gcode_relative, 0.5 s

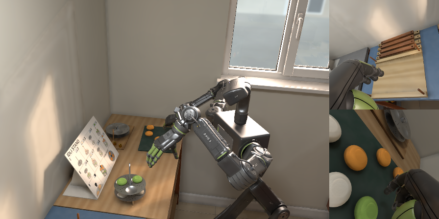R 165 -583 65, -17 -29 -94, 88 -48 0, 45, tips 15 5 124, 15 88 125, 6 43 74, -10 40 66, -22 39 60. L 501 202 423, 0 0 -100, -100 0 0, 96, tips 15 12 123, 21 -106 124, 4 -106 125, -13 -107 122, -28 -104 102. Base. Camera 869 1217 1194, -30 -84 -45, -94 33 3

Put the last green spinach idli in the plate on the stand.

T1 G91 G1 X2.1 Y-0.7 Z-35.4 A0.0 B0.0 C0.0 S33.9
T1 M100 (thumb) 0.0 7.6 0.0
T1 M100 (index) 0.0 -10.7 0.0
T2 G91 G1 X0.3 Y-0.4 Z0.0
